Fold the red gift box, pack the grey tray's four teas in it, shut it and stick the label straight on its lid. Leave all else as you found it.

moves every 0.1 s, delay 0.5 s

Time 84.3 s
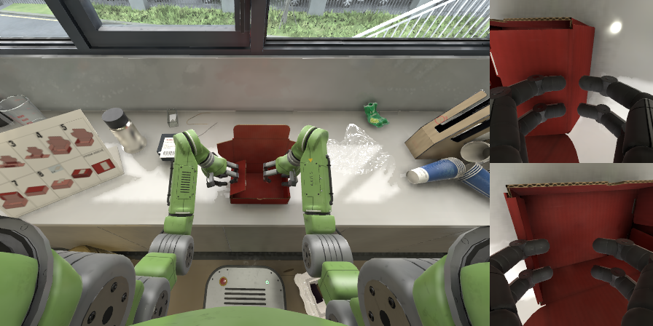C556 R530666342469595501405469505046t519469631i518531630m482531631r482469631e549629268 L486668343546589500411546502012t519515630i518487628m482488629r482515630e452637271 E501556

R501509499t499497502 L491497500m500496503
Lm500500499
R501509499501499503500t500497502 L502503501i500499501m500502498
Rt500498502 L507505501
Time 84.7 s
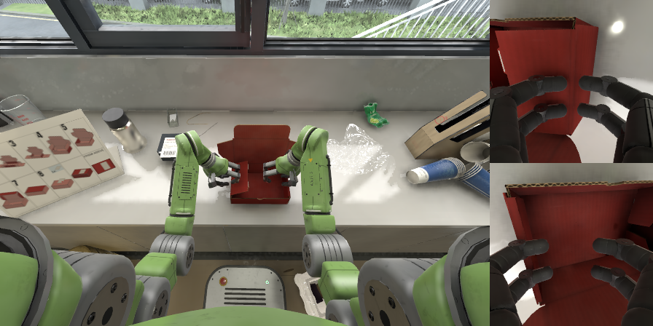C556 R530666342468595501405468505046t519469631i518531630m482531631r482469631e549629268 L486668343547588500412547502013t519515630i518486629m482486630r482515630e451637271 E501556

L509506501i500501500
L509507500i500501500
Rt500498502 L508509501
L506512501
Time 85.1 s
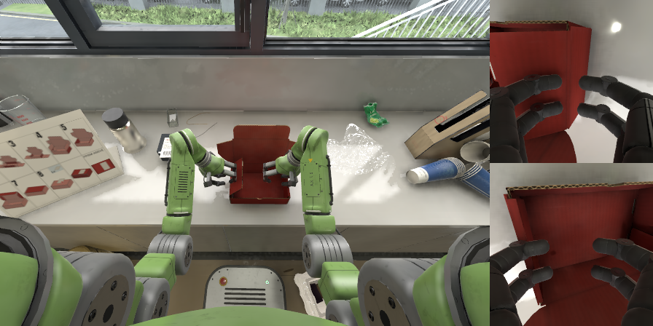C556 R530666341468595501405468505046t518469630i518531630m482531631r482469631e549629267 L483666343547588500412547502018t519515630i518481632m482483632r482515630e451637271 E501556

L505515500
Rt500499502 L504517500m500498502
L502513501
Li500500502m500499502
